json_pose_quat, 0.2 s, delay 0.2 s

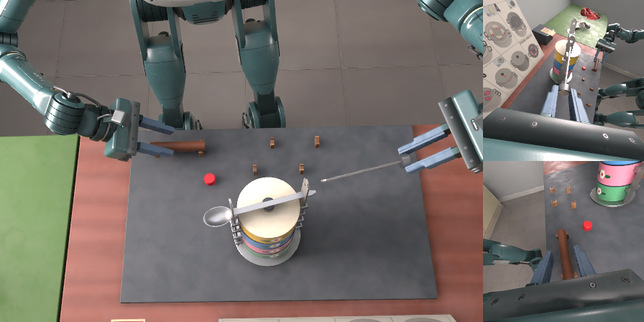R 387 -116 56, 12 78 -61, 99 -15 0, 40. L 576 284 255, 8 -81 -59, -100 -10 0, 21. Base. Camera 841 1 1004, -38 3 -93, 15 99 -3
{"right": {"position": [0.387, -0.116, 0.056], "rotation": [0.288, -0.680, -0.586, -0.334], "gripper": 0.040}, "left": {"position": [0.576, 0.284, 0.255], "rotation": [0.306, 0.660, -0.598, 0.337], "gripper": 0.021}, "base": [0.000, 0.000, 0.000]}

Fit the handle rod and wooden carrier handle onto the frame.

{"right": {"position": [0.389, -0.098, 0.032]}, "left": {"gripper": 0.000}}
